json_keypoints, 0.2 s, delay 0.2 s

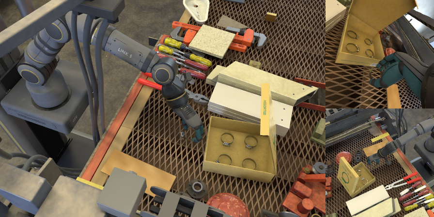R 626 -43 84, 3 -1 -100, 86 -52 3, 35, tips 13 14 104, 18 61 105, 4 62 105. Camera 713 -517 846, -21 56 -80, 94 35 0
{"arm": {"points": [621.9, -41.9, 203.4, 602.4, -28.6, 82.7, 649.1, -56.7, 84.4], "thumb": [12.6, 14.3, 104.4], "index": [18.0, 60.8, 104.9], "middle": [3.6, 62.2, 105.1]}}

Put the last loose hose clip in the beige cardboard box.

{"arm": {"points": [690.6, -22.4, 215.3, 697.9, -21.3, 94.0, 735.1, -31.0, 102.5], "thumb": [13.3, 24.2, 102.4], "index": [17.8, 56.4, 104.1], "middle": [3.6, 57.1, 104.1]}}
